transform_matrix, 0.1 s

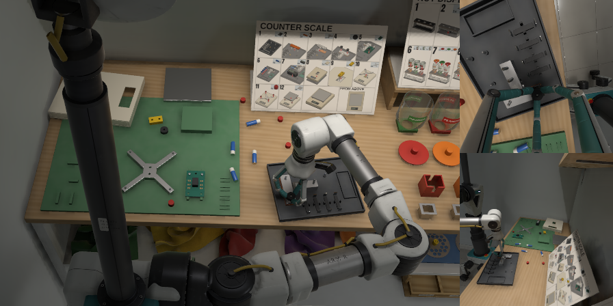R 490 -384 818, 0 1 -100, -77 64 1, 18, tips 0 -13 198, 13 9 198, -15 10 198. Base. Camera -349 -182 2161, 59 -1 -81, 5 -100 5
matrix: -0.638 -0.770 -0.005 0.490 -0.770 0.638 0.006 -0.384 -0.002 0.008 -1.000 0.818; gripper: 0.018; thumb: 0.000 -0.013 0.198; index: 0.013 0.009 0.198; middle: -0.015 0.010 0.198
base: 0.000 0.000 0.000

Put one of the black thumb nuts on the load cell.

matrix: -0.969 -0.248 -0.001 0.488 -0.248 0.969 0.005 -0.385 0.000 0.005 -1.000 0.816; gripper: 0.003; thumb: -0.001 0.001 0.193; index: -0.017 -0.002 0.185; middle: 0.017 -0.007 0.184
